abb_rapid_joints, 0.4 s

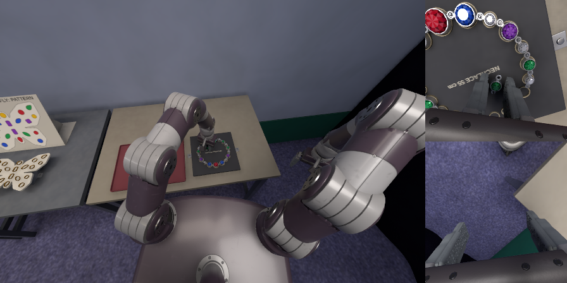R joints 37 18 27 110 0 26 -13, 326 -391 137, 0 1 -100, 43 91 0, 94. L joints -17 42 32 77 -1 28 -4, 468 66 29, -1 1 -100, 36 93 1, 27. Torso joints 746. Base. Camera 13 4 790, 55 4 -83, 7 -100 0
T_ROB_R: MoveAbsJ [37.4,17.7,26.6,109.7,0.4,26.1,-12.5], vmax, fine, tool0;
T_ROB_R: g_MoveTo 94.0;
T_ROB_L: MoveAbsJ [-16.9,42.4,32.1,77.5,-0.6,28.5,-3.7], vmax, fine, tool0;
T_ROB_L: g_MoveTo 26.8;
Set_torso [746.2];
Set_base [0.0,0.0,0.0];

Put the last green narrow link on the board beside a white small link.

T_ROB_L: MoveAbsJ [-16.7,43.2,31.7,76.6,-0.1,29.0,-10.8], vmax, fine, tool0;
T_ROB_L: g_MoveTo 14.8;
